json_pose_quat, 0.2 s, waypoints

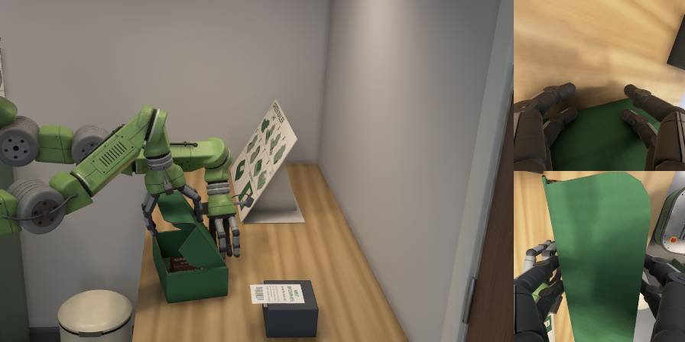R 536 83 161, 22 3 -97, -97 -13 -22, 95, tips 18 -56 147, 18 56 147, -18 55 147, -18 -56 147. L 666 126 44, 9 -44 -89, 12 -88 45, 60, tips 18 38 147, 18 -38 146, -18 -38 147, -18 38 147. Base. Camera 481 -1338 861, 16 91 -37, 99 -16 4
{"right": {"position": [0.536, 0.083, 0.161], "rotation": [0.085, -0.748, 0.654, -0.073], "gripper": 0.095, "thumb": [0.018, -0.056, 0.147], "index": [0.018, 0.056, 0.147], "middle": [-0.018, 0.055, 0.147], "ring": [-0.018, -0.056, 0.147]}, "left": {"position": [0.666, 0.126, 0.044], "rotation": [0.230, 0.970, 0.067, 0.031], "gripper": 0.060, "thumb": [0.018, 0.038, 0.147], "index": [0.018, -0.038, 0.146], "middle": [-0.018, -0.038, 0.147], "ring": [-0.018, 0.038, 0.147]}, "base": [0.000, 0.000, 0.000]}

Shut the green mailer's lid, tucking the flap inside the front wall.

{"right": {"position": [0.517, 0.081, 0.209], "rotation": [0.095, -0.747, 0.653, -0.084], "gripper": 0.080, "thumb": [0.018, -0.049, 0.147], "index": [0.018, 0.045, 0.147], "middle": [-0.018, 0.044, 0.147], "ring": [-0.018, -0.046, 0.147]}, "left": {"position": [0.665, 0.126, 0.045], "rotation": [0.230, 0.970, 0.068, 0.032]}}
